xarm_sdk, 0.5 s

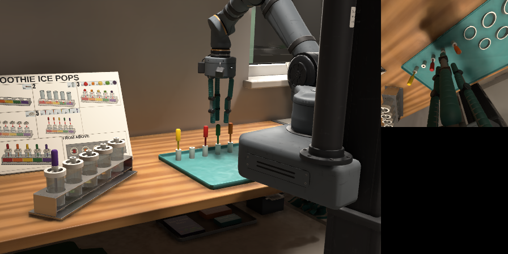R 573 -190 127, -1 0 -100, -4 -100 0, 35. Base. Camera -497 865 445, 73 -64 -23, -65 -76 2
arm.set_servo_cartesian([572.9, -189.7, 126.6, -179.9, 0.5, -2.5])
arm.set_gripper_position(229)
base.move(0.0, 0.0, 0.0)

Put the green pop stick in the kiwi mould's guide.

arm.set_servo_cartesian([571.3, -189.7, 89.3, -179.5, 0.2, -2.5])
arm.set_gripper_position(50)
